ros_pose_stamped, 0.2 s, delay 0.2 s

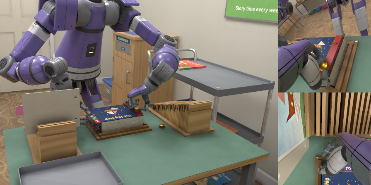R 391 -255 93, 66 57 -50, -38 -32 -87, 27, tips 15 26 124, 21 68 125, 4 68 125, -12 69 122. L 428 -19 73, 0 1 -100, 85 53 1, 10, tips 16 -29 107, 18 -65 108, 7 -45 63, -10 -42 56. Base. Camera 1275 -801 538, -70 65 -31, 67 74 4
right_pose: {position: {x: 0.3915, y: -0.2554, z: 0.0925}, orientation: {x: -0.787, y: 0.361, z: -0.209, w: 0.456}}
right_gripper: {position: 0.0272}
right_thumb: {thumb_x: 0.0153, thumb_y: 0.0257, thumb_z: 0.1245}
right_index: {index_x: 0.0209, index_y: 0.0680, index_z: 0.1253}
right_middle: {middle_x: 0.0041, middle_y: 0.0680, middle_z: 0.1253}
right_ring: {ring_x: -0.0124, ring_y: 0.0690, ring_z: 0.1217}
left_pose: {position: {x: 0.4280, y: -0.0189, z: 0.0729}, orientation: {x: -0.483, y: -0.875, z: -0.004, w: 0.000}}
left_gripper: {position: 0.0104}
left_thumb: {thumb_x: 0.0162, thumb_y: -0.0291, thumb_z: 0.1065}
left_index: {index_x: 0.0181, index_y: -0.0645, index_z: 0.1080}
left_middle: {middle_x: 0.0065, middle_y: -0.0445, middle_z: 0.0633}
left_ring: {ring_x: -0.0100, ring_y: -0.0421, ring_z: 0.0561}
base: {forward: 0.0000, left: 0.0000, turn_left: 0.000}

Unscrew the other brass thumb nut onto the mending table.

right_pose: {position: {x: 0.3918, y: -0.2557, z: 0.0923}, orientation: {x: -0.787, y: 0.361, z: -0.208, w: 0.456}}
right_gripper: {position: 0.0278}
right_thumb: {thumb_x: 0.0152, thumb_y: 0.0256, thumb_z: 0.1245}
right_index: {index_x: 0.0209, index_y: 0.0687, index_z: 0.1249}
right_middle: {middle_x: 0.0041, middle_y: 0.0682, middle_z: 0.1254}
right_ring: {ring_x: -0.0124, ring_y: 0.0689, ring_z: 0.1217}
left_pose: {position: {x: 0.4281, y: -0.0190, z: 0.0709}, orientation: {x: -0.376, y: -0.927, z: -0.004, w: 0.001}}
left_gripper: {position: 0.0000}
left_thumb: {thumb_x: 0.0216, thumb_y: -0.0510, thumb_z: 0.0955}
left_index: {index_x: 0.0220, index_y: -0.0426, index_z: 0.0950}
left_middle: {middle_x: 0.0066, middle_y: -0.0455, middle_z: 0.0623}
left_ring: {ring_x: -0.0100, ring_y: -0.0431, ring_z: 0.0551}
base: {forward: 0.0000, left: 0.0001, turn_left: 0.000}
